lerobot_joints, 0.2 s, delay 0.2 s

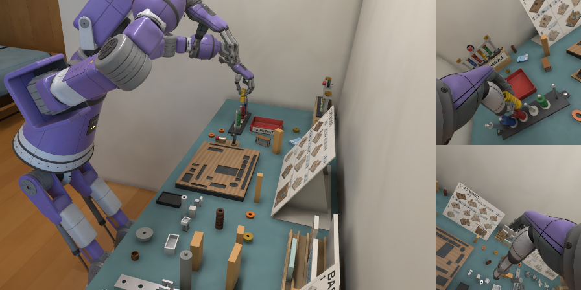R joints 140 20 -61 95 79 -115 69, 462 -26 1304, 0 0 -100, 100 0 0, 96, tips 15 -12 123, 21 106 124, 4 106 125, -13 107 122. L joints 92 89 -72 58 116 -54 -40, 434 661 969, 0 0 -100, -100 1 0, 14, tips 14 -32 124, 24 -60 125, 6 -63 125, -10 -43 55. Torso joints 433. Base. Camera 721 -963 1552, -21 86 -47, 96 27 6
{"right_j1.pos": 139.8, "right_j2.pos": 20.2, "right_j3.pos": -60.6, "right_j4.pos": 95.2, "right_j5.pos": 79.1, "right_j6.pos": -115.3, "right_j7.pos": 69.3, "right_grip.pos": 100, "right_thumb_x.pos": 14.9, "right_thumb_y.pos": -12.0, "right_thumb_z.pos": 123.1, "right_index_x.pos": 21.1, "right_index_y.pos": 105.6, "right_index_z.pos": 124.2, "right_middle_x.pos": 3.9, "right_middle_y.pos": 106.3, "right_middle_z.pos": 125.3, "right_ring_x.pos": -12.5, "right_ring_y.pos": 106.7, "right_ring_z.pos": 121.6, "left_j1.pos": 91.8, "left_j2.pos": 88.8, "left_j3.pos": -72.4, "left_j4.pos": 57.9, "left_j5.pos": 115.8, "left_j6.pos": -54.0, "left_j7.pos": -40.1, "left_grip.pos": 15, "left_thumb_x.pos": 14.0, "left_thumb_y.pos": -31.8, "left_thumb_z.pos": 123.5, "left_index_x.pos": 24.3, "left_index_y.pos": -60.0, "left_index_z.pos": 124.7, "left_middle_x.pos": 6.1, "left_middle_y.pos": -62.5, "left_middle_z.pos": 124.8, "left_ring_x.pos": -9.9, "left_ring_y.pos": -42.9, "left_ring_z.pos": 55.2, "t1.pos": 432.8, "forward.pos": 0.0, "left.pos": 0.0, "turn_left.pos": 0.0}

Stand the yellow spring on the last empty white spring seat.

{"right_j1.pos": 139.8, "right_j2.pos": 20.2, "right_j3.pos": -60.6, "right_j4.pos": 95.1, "right_j5.pos": 79.1, "right_j6.pos": -115.3, "right_j7.pos": 69.3, "right_grip.pos": 100, "right_thumb_x.pos": 14.9, "right_thumb_y.pos": -12.0, "right_thumb_z.pos": 123.1, "right_index_x.pos": 21.1, "right_index_y.pos": 105.6, "right_index_z.pos": 124.3, "right_middle_x.pos": 3.9, "right_middle_y.pos": 106.3, "right_middle_z.pos": 125.3, "right_ring_x.pos": -12.6, "right_ring_y.pos": 106.7, "right_ring_z.pos": 121.6, "left_j1.pos": 89.0, "left_j2.pos": 90.8, "left_j3.pos": -74.3, "left_j4.pos": 64.0, "left_j5.pos": 117.1, "left_j6.pos": -48.6, "left_j7.pos": -37.5, "left_grip.pos": 0, "left_thumb_x.pos": 16.1, "left_thumb_y.pos": -54.2, "left_thumb_z.pos": 115.4, "left_index_x.pos": 21.2, "left_index_y.pos": -48.0, "left_index_z.pos": 120.7, "left_middle_x.pos": 6.1, "left_middle_y.pos": -49.5, "left_middle_z.pos": 118.8, "left_ring_x.pos": -9.9, "left_ring_y.pos": -42.0, "left_ring_z.pos": 55.8, "t1.pos": 432.8, "forward.pos": 0.0, "left.pos": 0.1, "turn_left.pos": 0.0}
